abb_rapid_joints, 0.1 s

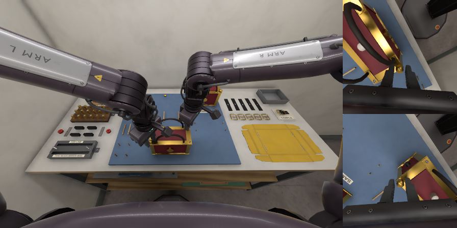R joints 119 25 -115 110 -70 20 119, 435 -78 144, 0 0 -100, -81 58 0, 24. L joints 138 22 -129 129 -50 24 -115, 358 86 144, 0 0 -100, -81 58 0, 24. Torso joints 740. Base. Head 0 50. Camera 133 0 587, 64 0 -77, 0 -100 0
T_ROB_R: MoveAbsJ [119.0,24.8,-114.8,110.0,-69.9,20.3,118.6], vmax, fine, tool0;
T_ROB_R: g_MoveTo 23.5;
T_ROB_L: MoveAbsJ [137.8,21.8,-128.7,128.9,-49.8,23.6,-115.1], vmax, fine, tool0;
T_ROB_L: g_MoveTo 23.8;
Set_torso [740.2];
Set_base [0.0,0.0,0.0];
Set_head [0.1,49.9];

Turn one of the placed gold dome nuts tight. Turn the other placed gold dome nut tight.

T_ROB_R: MoveAbsJ [122.7,23.5,-118.1,110.5,-66.5,22.8,92.9], vmax, fine, tool0;
T_ROB_L: MoveAbsJ [136.1,24.2,-125.8,128.8,-53.4,23.6,-89.3], vmax, fine, tool0;
Set_base [0.0,0.1,0.0];
